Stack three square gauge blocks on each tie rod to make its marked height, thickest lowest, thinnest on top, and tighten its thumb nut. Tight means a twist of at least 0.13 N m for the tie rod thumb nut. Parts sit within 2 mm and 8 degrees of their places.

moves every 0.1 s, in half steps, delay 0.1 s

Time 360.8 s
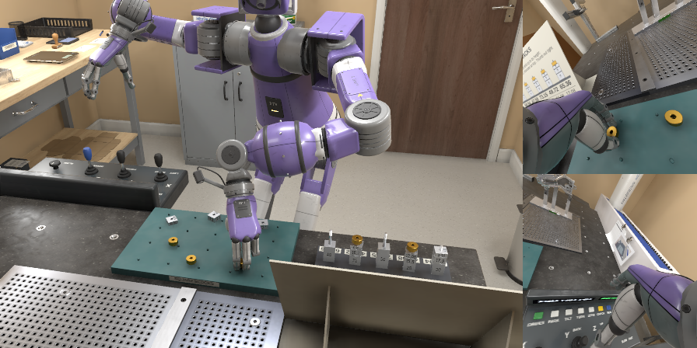C529 R400607556500600500427500432096t515488623i521606624m504606625r487607622e400583643 L488667449500600500478500598016t515469625i524438626m506439626r490460566e557603478

Lt500492498i499503499m500502499r500500499
Lt501485496i499505498m500503498r500500497
Lt502482494i499507497m499506497
Lt502484495r500500497
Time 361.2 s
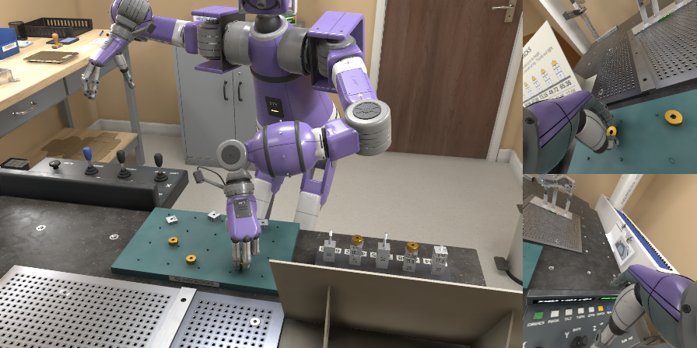C529 R400607556500600500427500432096t515488623i521606624m504606625r487607622e400583643 L488667449500600500478500598014t515467624i524438626m506438626r490460564e557603478

Li498509497m499508496r500500497
Lm500508497
L500498500r500500497
L504490501498498500500
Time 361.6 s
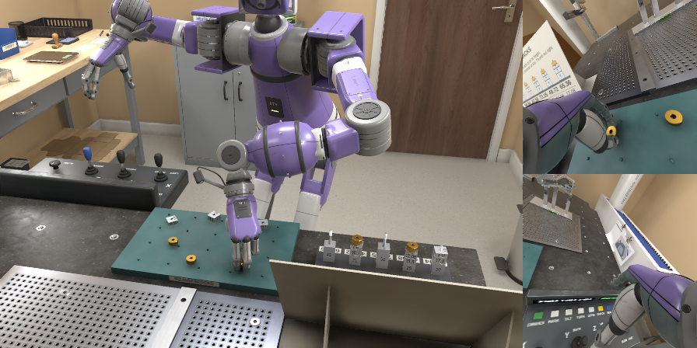C529 R400607556500600500427500432096t515488623i521606624m504606625r487607622e400583643 L488667449500600500478500598013t515466624i524438625m506439625r490460561e557603478

L510482500498494500500r500499497
L528476498500484500500
L550470495502472500500
L570468493500458500500t501485495r500499498e535482501
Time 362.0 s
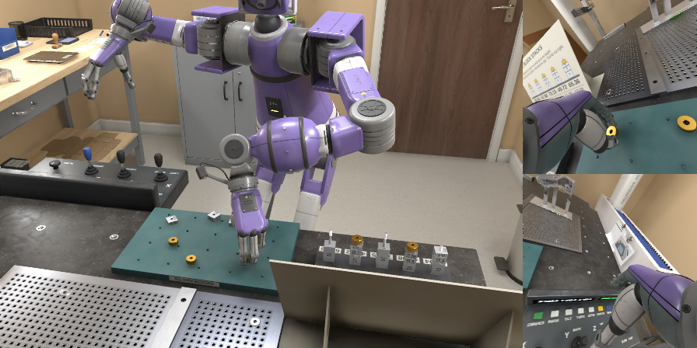C529 R400607556500600500427500432096t515488623i521606624m504606625r487607622e400583643 L495662449500600500466500594013t515467624i524438625m506439625r490459558e561602478

L587470494500448500500e540482504
L597470494500444500500e547486508
L596472492500444498500r500499499
L596472492502444498500e543480509
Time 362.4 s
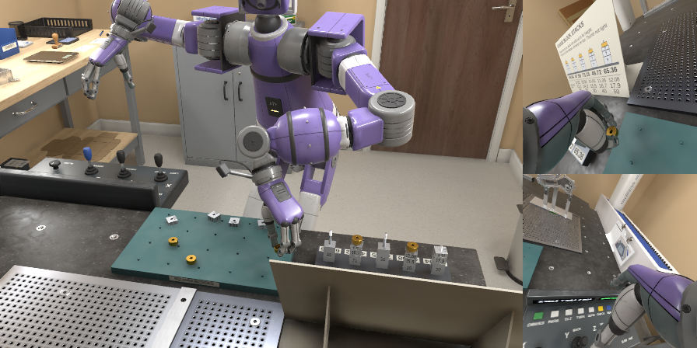C529 R400607556500600500427500432096t515488623i521606624m504606625r487607622e400583643 L515655447500600499432500573013t515467624i524438625m506439625r490458556e571598480

L600470491502442500500e545462509
L599470493500442500500e545450511
L599470493500442498500e544458515
L596470492502444498500e538468516
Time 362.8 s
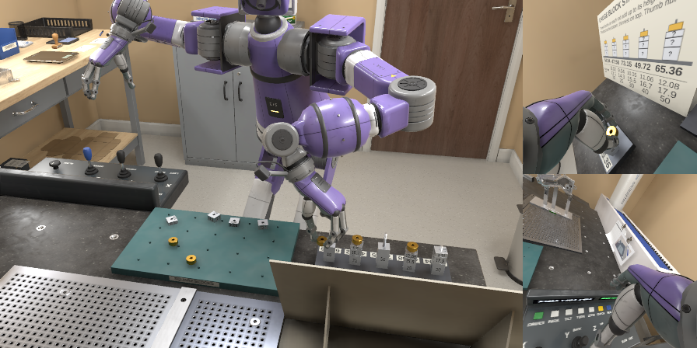C529 R400607556500600500427500432096t515488623i521606624m504606625r487607622e400583643 L537649445500600499407500537013t515467624i524438625m506439625r490457556e581590482

L596472492502444500500e539474518
L598472491500442500500e539478520
L599472493500442500500e535474519
L599472493502444498500e531468520
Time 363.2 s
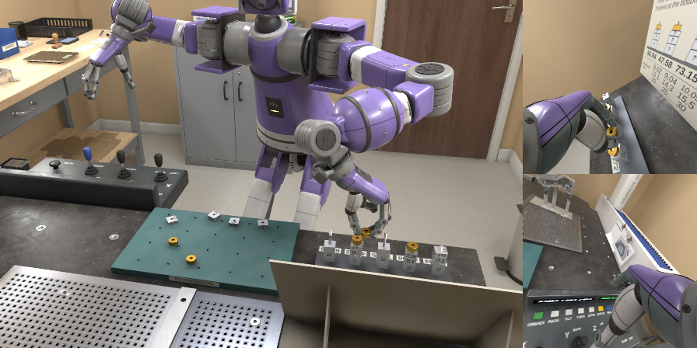C529 R400607556500600500427500432096t515488623i521606624m504606625r487607622e400583643 L558642443500600500400500493013t515467624i524438625m506439625r490457556e590584487

L594476492502444498500e524472517
L596480492500442500500e522474516
L594490492500446500500e519486514
L587500494500452498500e512498508
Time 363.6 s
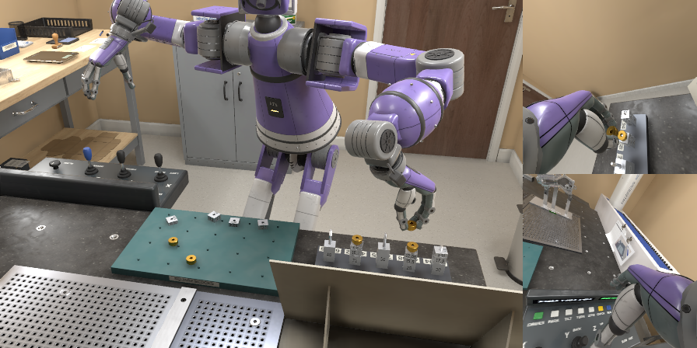C529 R400607556500600500427500432096t515488623i521606624m504606625r487607622e400583643 L580638441500600500412500452013t515467624i524438625m506439625r490457556e596579491

L569512495500460498500
L546520496500472498500
L526524496500486498500
L512522499500494498500
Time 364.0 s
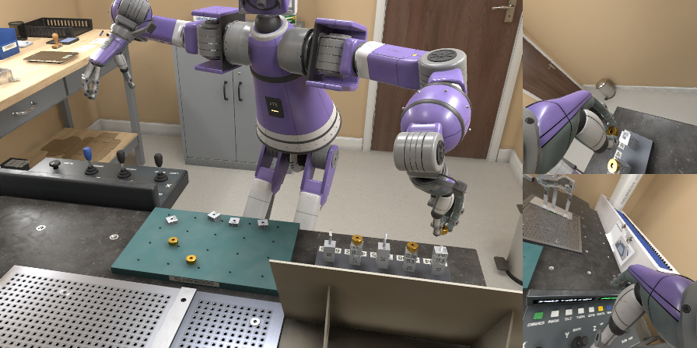C529 R400607556500600500427500432096t515488623i521606624m504606625r487607622e400583643 L591642440501600500425501434013t515467624i524438625m506439625r490457556e596581491

L504516499500498500500
hold
hold
L498500500
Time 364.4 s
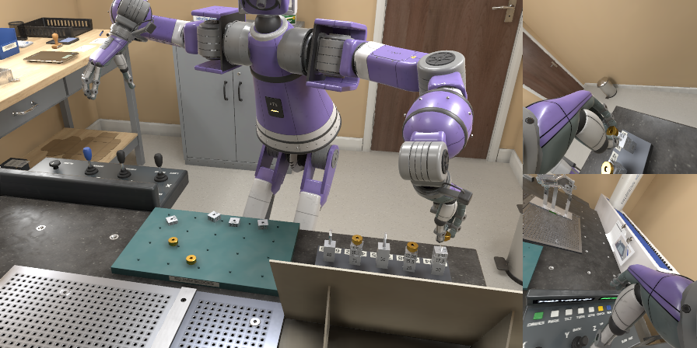C529 R400607556500600500427500432096t515488623i521606624m504606625r487607622e400583643 L591644440500600501426501433013t515467624i524438625m506439625r490457556e596581491

hold
Lt500486496
hold
hold
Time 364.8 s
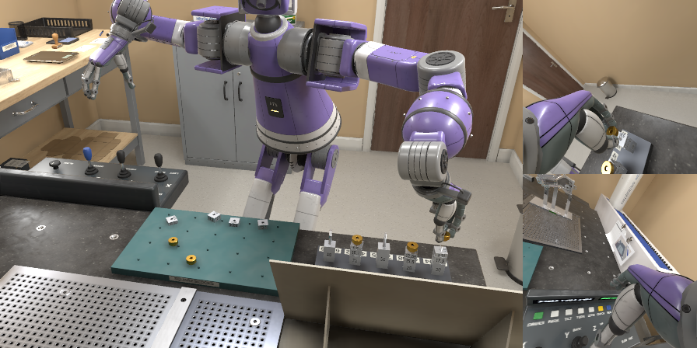C529 R400607556500600500427500432096t515488623i521606624m504606625r487607622e400583643 L591644440501600500426501433013t515467625i524438625m506439625r490457556e596581491

L500502500
L500506500
L500510500
L500512500t501484495i499508498
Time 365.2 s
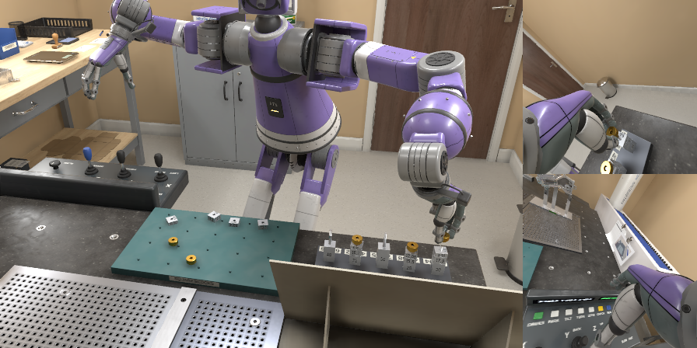C529 R400607556500600500427500432096t515488623i521606624m504606625r487607622e400583643 L591646440501600501426501433013t514467625i524439625m506439625r490457556e596582491

L500512500
L500510500
L500510500
L500510500
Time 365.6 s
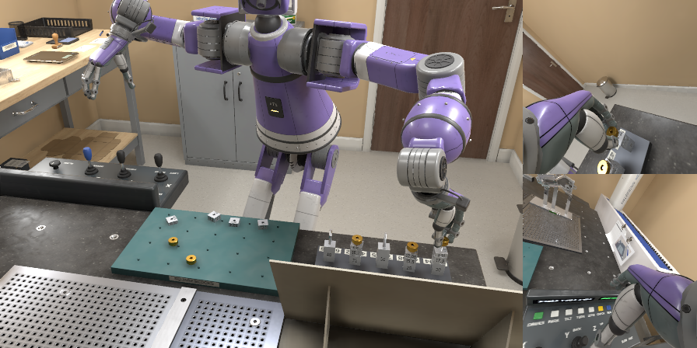C529 R400607556500600500427500432096t515488623i521606624m504606625r487607622e400583643 L591648440500600501426501433013t514467625i524439625m506439625r490457556e596582491

L500512500
L500512500
L500512500t503484495
L500508500
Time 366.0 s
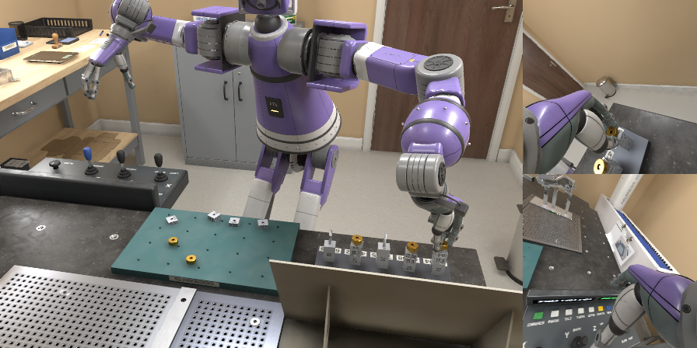C529 R400607556500600500427500432096t515488623i521606624m504606625r487607622e400583643 L591650440501600500426501433013t514467625i524439625m506439625r490457556e595583490

L500498500
hold
hold
hold
hold
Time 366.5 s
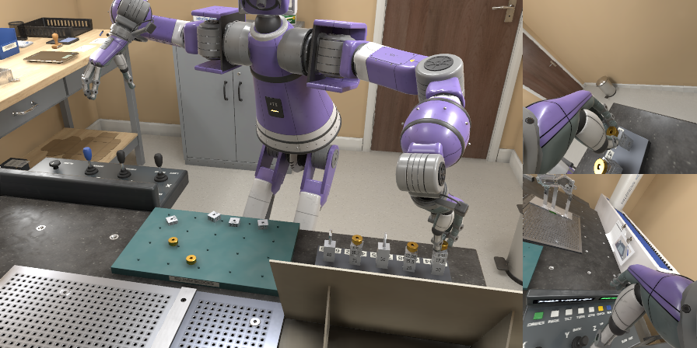C529 R400607556500600500427500432096t515488623i521606624m504606625r487607622e400583643 L591650440501600500425501433013t515467625i524439626m506439625r490457556e595583490

hold
L502500500500512500500
L502500500498532500500
L502500502498564500500
L502500502500592500500
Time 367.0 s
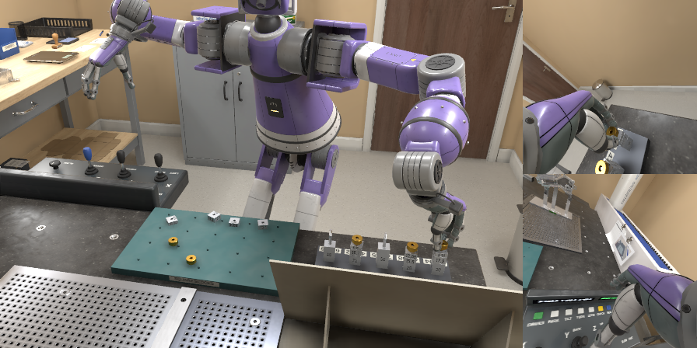C529 R400607556500600500427500432096t515488623i521606624m504606625r487607622e400583643 L591650440500600500415500447013t515467625i524439626m506439625r490457556e600583494

L502500502500606500500
L502500502500606500500
L502500502500606500500
L504500499500606500500
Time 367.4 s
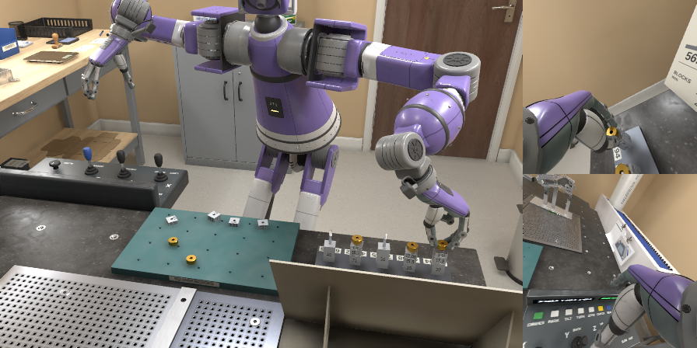C529 R400607556500600500427500432096t515488623i521606624m504606625r487607622e400583643 L591650441500600500403500523013t516467625i524439626m506440625r490457556e613587508

L504500499500610502500e554536597
L504500499498608502500
L504502499498606502500
L504502499498604500500e523518569
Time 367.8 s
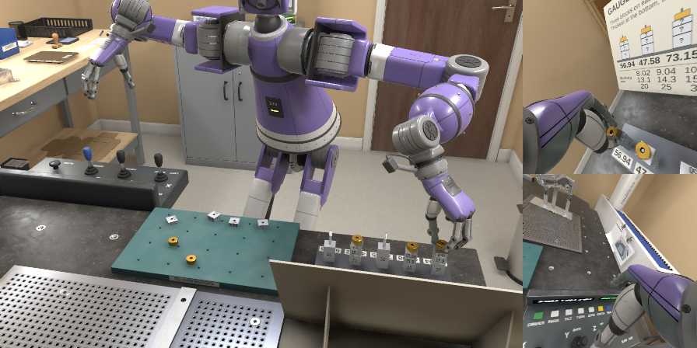C529 R400607556500600500427500432096t515488623i521606624m504606625r487607622e400583643 L592650441500600500451500587013t516467625i524439626m506440625r490457556e623593527

L502502500500596500500e516500548
Re500502500 L504500499500586502500e509474523
Re500502498 L504500499500580502500e503466503
L504500499498576502500
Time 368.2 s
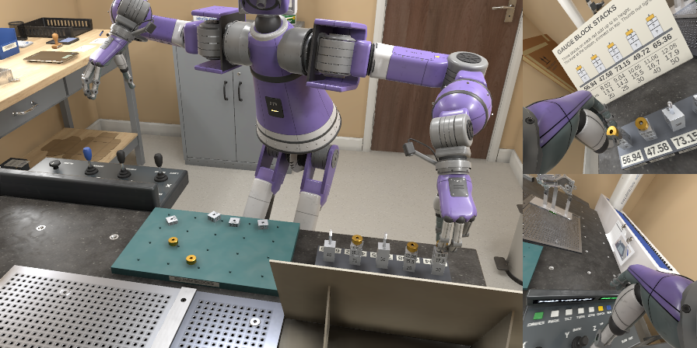C529 R400607556500600500427500432096t515488623i521606624m504606625r487607622e400583643 L592650441500600501519499598013t516467625i524438626m506440625r490457556e625590532

L503500497500572502500t499485495i498509497
L503502497500578502500
L502502498500584502500
L502502498500594502500
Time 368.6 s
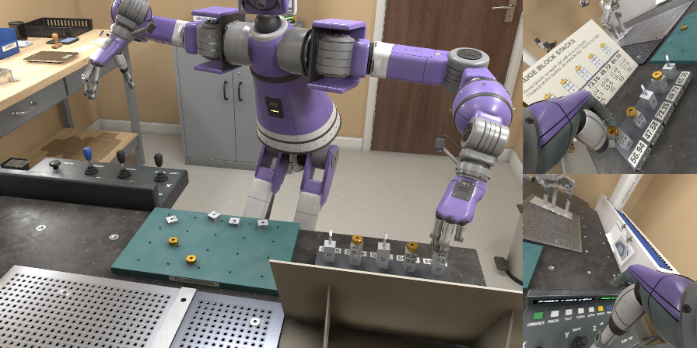C529 R400607556500600500427500432096t515488623i521606624m504606625r487607622e400583643 L592650440500600500570500571013t516466625i524438626m506440625r490457556e623590525

L502500498500600502500
L502500498500604502500
L499500496502606500500
L499500496502610498500e406486385
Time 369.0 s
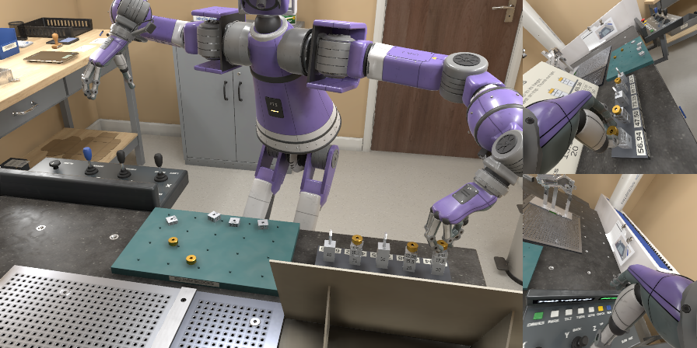C529 R400607556500600500427500432096t515488623i521606624m504606625r487607622e400583643 L592650440499600500600501502013t516466624i524437626m506439625r490457556e611587505

L500500498502608500500
L500500498502600500500
L498500498502562500500
hold
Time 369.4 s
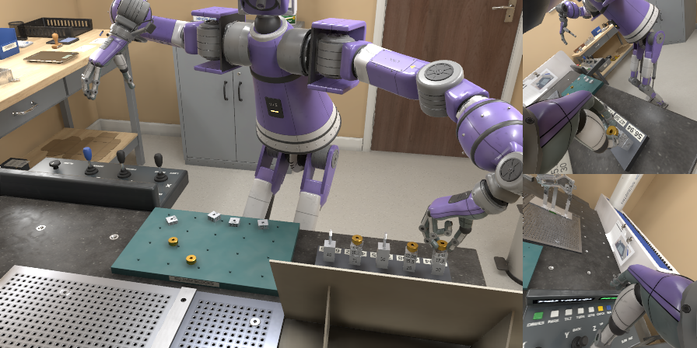C529 R400607556500600500427500432096t515488623i521606624m504606625r487607622e400583643 L592650440499600500574501433013t516466624i524437626m506439625r490457556e592588488

hold
hold
Lt499490497i499508498m500506497
Lt500497499i499503499m500502499
L500500500500496500500t500501500i500499500m500499500
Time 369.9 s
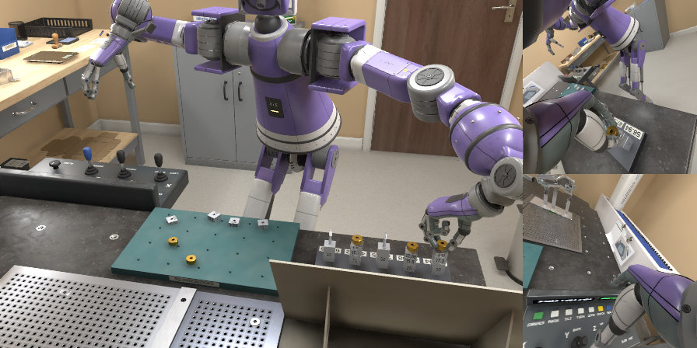C529 R400607556500600500427500432096t515488623i521606624m504606625r487607622e400583643 L592650440500600501572501431013t515466624i524438626m506439625r490457556e591588488

L500500500500486500500t500501500i500498500m500499500
L502500500500452500500t500501500i500498500m500498500
L502500500500418500500t500502500i500498500m500498500
L502500502498400500500t500506500i499495500m500494500r500501502
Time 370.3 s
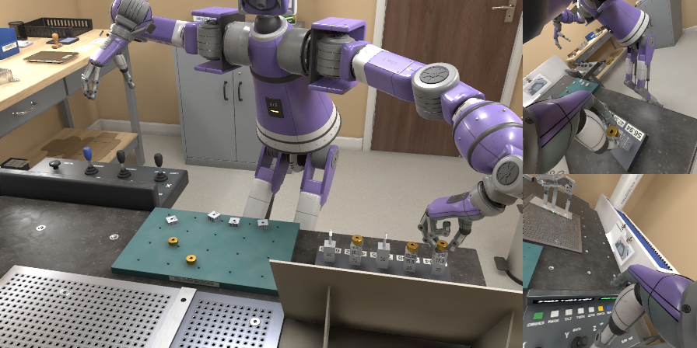C529 R400607556500600500427500432096t515488623i521606624m504606625r487607622e400583643 L592650440500600501587500451018t515468625i524435626m506437626r490457556e601587495

L500498502498398500500r500501505
L498498500500398500500i500498500r500501505
L498498500498400502500m500499500r500501506e560518600
L498498500498400502500r500501505
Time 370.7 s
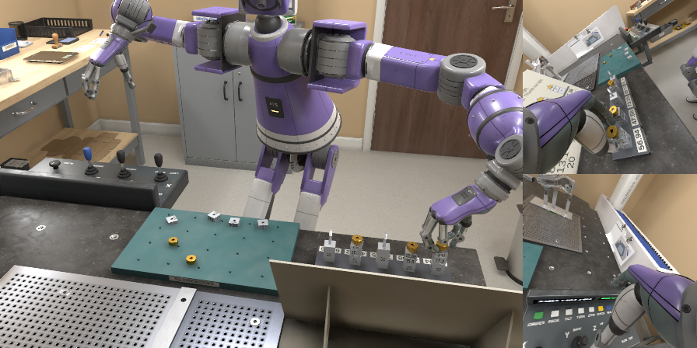C529 R400607556500600500427500432096t515488623i521606624m504606625r487607622e400583643 L592650440501600501597499526028t515474625i524431626m506431626r490458561e618589516

L498500502498402500500r500501504
L500500502498410500500i500501500
L500498500498420500500r500500501e517496543
L498498500498426500500r500500501
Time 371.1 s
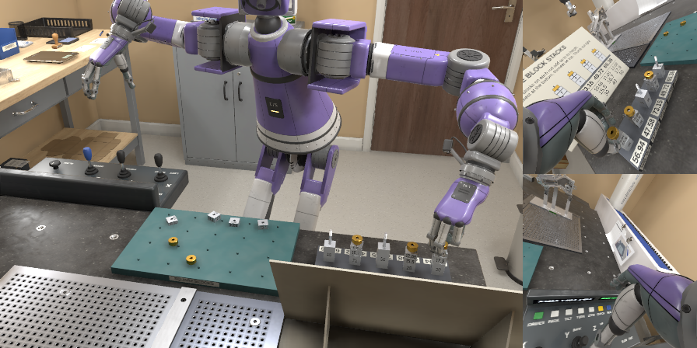C529 R400607556500600500427500432096t515488623i521606624m504606625r487607622e400583643 L592650440500600501557499582028t515474625i524432626m506432626r490460565e624589530

L498500498498426500500
Re500500502 L498502500500426500500e501508504
L498498498498424500500e498520492
L500498498498412500500
